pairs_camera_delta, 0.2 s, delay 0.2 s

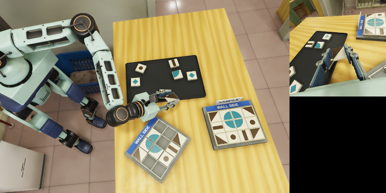R 113 5 867, 74 -23 63, 56 72 -40, 44. Base. Camera 880, -9 -43 -90

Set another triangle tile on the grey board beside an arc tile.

position x=-41 y=+87 z=-26 rotation rx=-0.8 ry=-5.8 rz=-12.5 grip=-8
